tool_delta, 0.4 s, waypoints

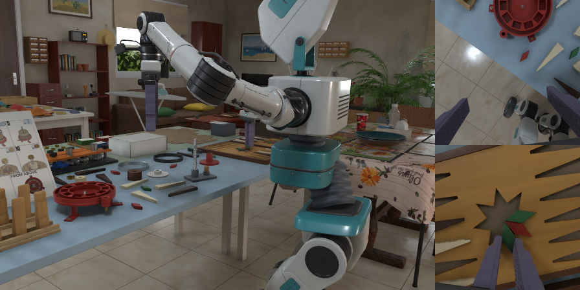R 171 381 1942, 0 100 0, -49 0 87, 19. L -174 156 1058, 0 100 0, -11 0 99, 128. Base. Camera 427, 1 20 98, 100 -3 0

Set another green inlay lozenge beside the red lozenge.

R500500507500500500490 L500500500
